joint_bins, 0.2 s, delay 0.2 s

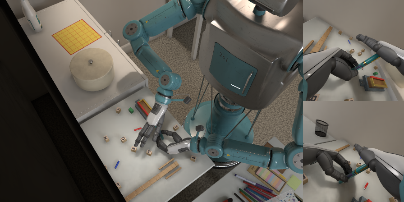R joints 70 33 -84 116 19 -72 90, 511 -43 64, 13 25 -96, 99 4 15, 30, tips 56 104 74, 27 143 97, 4 153 102. L joints 50 34 -74 98 31 -14 113, 493 -37 47, -9 -96 -25, -96 2 29, 8, tips 12 -40 122, 25 -61 126, 7 -64 126. Torso joints 252. Base. Camera 833 294 1020, -36 -41 -84, -73 68 -2

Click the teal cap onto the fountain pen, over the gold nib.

125 126 127 125 125 129 129 79 128 128 128 128 128 128 128 128 128 128 128 128 128 128 128 128 0 128 128 128 128 128 128 128 128 128 128 128 128 128
